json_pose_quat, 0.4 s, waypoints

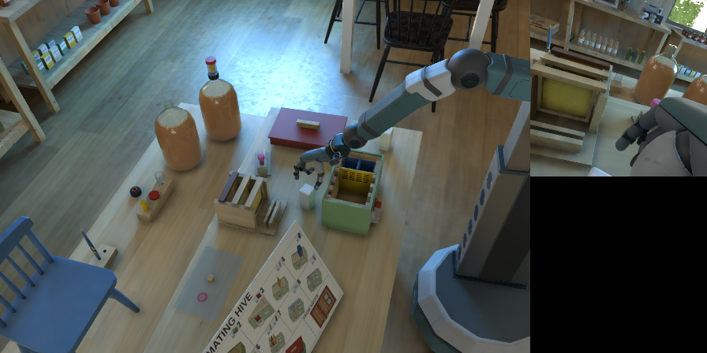R 112 -729 922, 34 -15 -93, -41 -91 0, 39, tips 15 10 125, 15 84 125, 6 44 75. Base. Camera 1106 -533 2065, -64 -22 -74, -23 97 -8
{"arm": {"position": [0.112, -0.729, 0.922], "rotation": [0.041, 0.960, -0.208, 0.184], "gripper": 0.039, "thumb": [0.015, 0.010, 0.125], "index": [0.015, 0.084, 0.125], "middle": [0.006, 0.044, 0.075]}, "base": [0.000, 0.000, 0.000]}

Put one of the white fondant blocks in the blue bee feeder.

{"arm": {"position": [0.112, -0.728, 0.883], "rotation": [0.041, 0.960, -0.208, 0.183], "gripper": 0.040, "index": [0.015, 0.085, 0.125]}}
